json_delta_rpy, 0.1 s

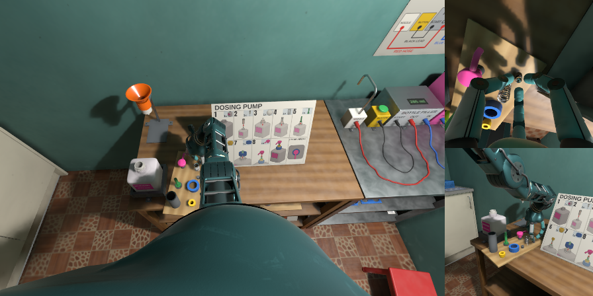R 543 173 45, 0 0 -100, 3 -100 0, 22, tips 0 -20 152, 17 10 152, -17 10 152. Base. Head 8 58. Camera 98 10 878, 52 7 -85, 14 -99 0

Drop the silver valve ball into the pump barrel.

{"arm": {"position": {"x": -0.7, "y": 0.0, "z": -3.3}}}
